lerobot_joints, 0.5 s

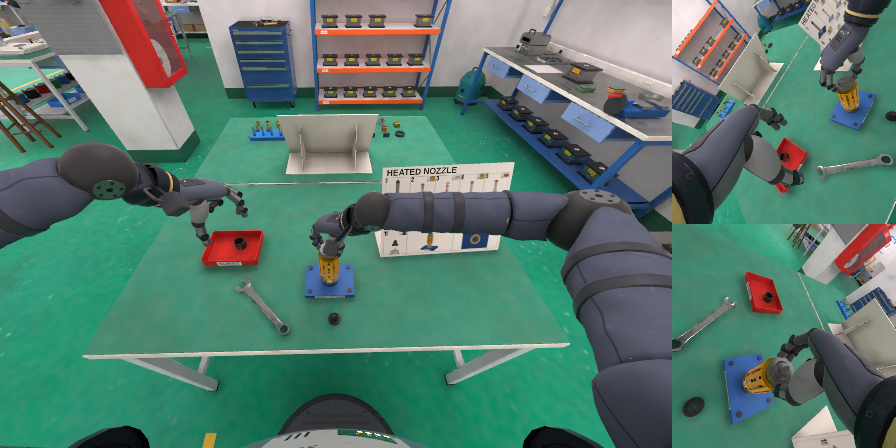R joints 81 29 -98 107 56 -50 40, 495 22 180, 0 0 -100, 64 77 0, 39, tips 12 20 124, 24 73 125, 7 75 125, -11 43 56, -22 42 51. L joints 87 74 -81 127 78 -62 26, 465 240 309, 0 0 -100, -87 49 0, 80, tips 15 1 125, 24 -94 126, 6 -94 125, -10 -41 67, -21 -39 60. Torso joints 775. Base. Head 0 48. Camera 129 1 685, 67 0 -74, 0 -100 0
{"right_j1.pos": 81.4, "right_j2.pos": 28.8, "right_j3.pos": -97.9, "right_j4.pos": 106.9, "right_j5.pos": 56.4, "right_j6.pos": -49.6, "right_j7.pos": 39.5, "right_grip.pos": 41, "right_thumb_x.pos": 12.0, "right_thumb_y.pos": 19.9, "right_thumb_z.pos": 123.9, "right_index_x.pos": 24.4, "right_index_y.pos": 72.6, "right_index_z.pos": 125.0, "right_middle_x.pos": 6.7, "right_middle_y.pos": 75.2, "right_middle_z.pos": 125.2, "right_ring_x.pos": -10.5, "right_ring_y.pos": 43.0, "right_ring_z.pos": 55.7, "right_little_x.pos": -22.2, "right_little_y.pos": 42.0, "right_little_z.pos": 50.7, "left_j1.pos": 87.1, "left_j2.pos": 74.0, "left_j3.pos": -80.9, "left_j4.pos": 126.6, "left_j5.pos": 77.7, "left_j6.pos": -61.9, "left_j7.pos": 26.3, "left_grip.pos": 84, "left_thumb_x.pos": 15.3, "left_thumb_y.pos": 1.2, "left_thumb_z.pos": 124.5, "left_index_x.pos": 24.2, "left_index_y.pos": -94.2, "left_index_z.pos": 125.8, "left_middle_x.pos": 6.4, "left_middle_y.pos": -94.4, "left_middle_z.pos": 125.2, "left_ring_x.pos": -9.7, "left_ring_y.pos": -40.5, "left_ring_z.pos": 66.5, "left_little_x.pos": -21.0, "left_little_y.pos": -38.7, "left_little_z.pos": 59.9, "t1.pos": 775.0, "forward.pos": 0.0, "left.pos": 0.0, "turn_left.pos": 0.0, "pan.pos": 0.0, "tilt.pos": 48.0}

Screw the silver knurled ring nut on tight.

{"right_j1.pos": 79.6, "right_j2.pos": 28.5, "right_j3.pos": -96.0, "right_j4.pos": 108.2, "right_j5.pos": 51.2, "right_j6.pos": -54.4, "right_j7.pos": 47.7, "right_grip.pos": 26, "right_thumb_x.pos": 14.0, "right_thumb_y.pos": 24.8, "right_thumb_z.pos": 123.0, "right_index_x.pos": 24.1, "right_index_y.pos": 70.4, "right_index_z.pos": 124.5, "right_middle_x.pos": 6.5, "right_middle_y.pos": 72.6, "right_middle_z.pos": 124.2, "right_ring_x.pos": -10.7, "right_ring_y.pos": 43.3, "right_ring_z.pos": 55.6, "right_little_x.pos": -21.8, "right_little_y.pos": 42.0, "right_little_z.pos": 50.6, "left_j1.pos": 87.1, "left_j2.pos": 73.9, "left_j3.pos": -80.9, "left_j4.pos": 126.7, "left_j5.pos": 77.5, "left_j6.pos": -61.9, "left_j7.pos": 26.5, "left_grip.pos": 84, "left_thumb_x.pos": 15.4, "left_thumb_y.pos": 1.1, "left_thumb_z.pos": 124.6, "left_index_x.pos": 24.2, "left_index_y.pos": -94.4, "left_index_z.pos": 125.8, "left_middle_x.pos": 6.3, "left_middle_y.pos": -94.5, "left_middle_z.pos": 125.2, "left_ring_x.pos": -9.7, "left_ring_y.pos": -40.6, "left_ring_z.pos": 66.6, "left_little_x.pos": -21.2, "left_little_y.pos": -39.1, "left_little_z.pos": 59.5, "t1.pos": 775.8, "forward.pos": 0.0, "left.pos": 0.0, "turn_left.pos": 0.0, "pan.pos": 0.0, "tilt.pos": 48.0}
